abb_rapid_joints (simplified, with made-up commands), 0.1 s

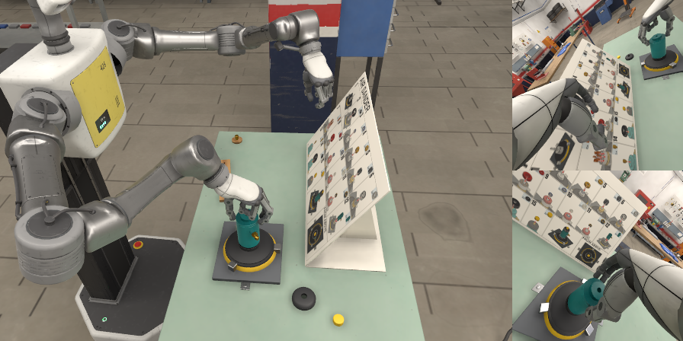R joints 63 74 -75 135 40 -72 85, 580 -244 149, 0 -1 -100, 100 0 0, 58, tips 12 11 134, 25 85 135, 6 85 135, -11 46 60. L joints 65 44 -37 92 79 -79 -5, 731 139 254, 0 0 -100, -54 84 0, 15, tips 16 -29 122, 18 -72 124, 7 -47 80, -11 -44 71. Torso joints 780. Base. Camera 729 -917 910, -13 74 -66, 99 14 -4
T_ROB_R: MoveAbsJ [62.7,74.0,-75.1,134.7,40.2,-71.8,85.5], v10, fine, tool0;
T_ROB_R: g_MoveTo 57.8;
T_ROB_R: Set_thumb [12.1,11.1,134.0];
T_ROB_R: Set_index [25.3,85.4,135.4];
T_ROB_R: Set_middle [6.0,84.8,135.5];
T_ROB_R: Set_ring [-10.7,46.2,60.2];
T_ROB_L: MoveAbsJ [65.3,43.6,-36.9,91.8,79.2,-78.8,-4.7], v10, fine, tool0;
T_ROB_L: g_MoveTo 14.7;
T_ROB_L: Set_thumb [16.1,-28.7,121.8];
T_ROB_L: Set_index [17.9,-72.4,123.9];
T_ROB_L: Set_middle [6.9,-46.7,80.0];
T_ROB_L: Set_ring [-10.8,-43.7,71.3];
Set_torso [780.3];
Set_base [0.0,0.0,0.0];

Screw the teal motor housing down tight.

T_ROB_R: MoveAbsJ [64.4,79.6,-77.3,131.7,49.2,-49.8,57.9], v300, fine, tool0;
T_ROB_R: g_MoveTo 66.9;
T_ROB_R: Set_thumb [11.2,7.7,134.0];
T_ROB_R: Set_index [25.4,90.6,135.3];
T_ROB_R: Set_middle [6.0,90.9,135.5];
T_ROB_R: Set_ring [-10.7,45.0,65.8];
T_ROB_L: MoveAbsJ [65.3,43.5,-36.7,91.6,79.1,-79.0,-4.8], v10, fine, tool0;
T_ROB_L: g_MoveTo 14.4;
T_ROB_L: Set_thumb [16.2,-28.6,121.8];
T_ROB_L: Set_middle [6.9,-46.8,80.2];
T_ROB_L: Set_ring [-10.9,-43.9,71.0];
Set_base [0.1,-0.2,0.0];
